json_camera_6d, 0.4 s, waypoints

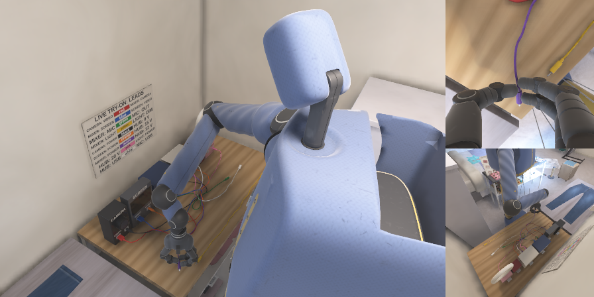R -175 461 1329, -6 80 60, 100 2 6, 1, tips 0 -14 158, 15 5 160, -15 13 160. Base. Camera 1234, 4 -79 -61
{"arm": {"position": [-0.175, 0.461, 1.329], "rotation": [-0.039, -0.597, 0.801, 0.998, 0.021, 0.065], "gripper": 0.001, "thumb": [0.000, -0.014, 0.158], "index": [0.015, 0.005, 0.160], "middle": [-0.015, 0.013, 0.160]}, "base": [0.000, 0.000, 0.000]}

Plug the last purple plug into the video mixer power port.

{"arm": {"position": [-0.176, 0.391, 1.306], "rotation": [0.223, -0.568, 0.792, 0.974, 0.167, -0.153], "gripper": 0.000, "thumb": [0.000, -0.008, 0.155], "index": [0.015, 0.001, 0.158], "middle": [-0.015, 0.008, 0.158]}, "base": [0.000, 0.000, 0.000]}
